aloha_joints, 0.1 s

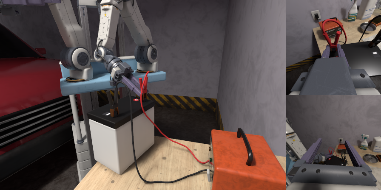R joints 61 4 118 68 115 66, 551 -252 519, 47 88 -7, 85 -47 -24, 80. L joints -64 26 137 -83 61 160, 603 1 226, 79 34 -50, 40 -92 1, 24. Torso joints 834. Camera 1124 -248 411, -85 41 -32, 44 90 -3
[-1.118, 0.445, 2.385, -1.440, 1.056, 2.798, 0.30, 1.059, 0.065, 2.060, 1.181, 2.008, 1.146, 1.00, 0.834]

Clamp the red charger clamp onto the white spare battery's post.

[-1.118, 0.466, 2.386, -1.453, 1.054, 2.823, 0.01, 1.059, 0.066, 2.060, 1.181, 2.008, 1.146, 1.00, 0.834]
